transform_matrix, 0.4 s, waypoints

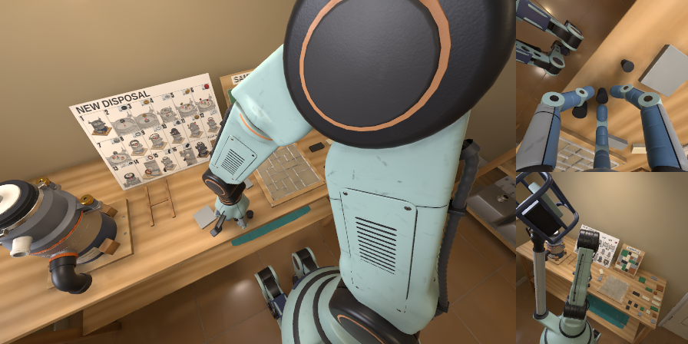R 283 148 29, 1 0 -100, 98 21 1, 28, tips 0 -22 147, 20 11 147, -19 11 147. Base. Camera 42 180 637, 50 -23 -83, -42 -91 0
matrix: -0.213 0.977 0.006 0.283 0.977 0.213 0.003 0.148 0.002 0.006 -1.000 0.029; gripper: 0.028; thumb: 0.000 -0.022 0.147; index: 0.020 0.011 0.147; middle: -0.019 0.011 0.147
base: 0.000 0.000 0.000

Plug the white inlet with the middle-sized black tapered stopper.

gripper: 0.013; thumb: 0.000 -0.014 0.147; index: 0.013 0.007 0.147; middle: -0.012 0.006 0.147
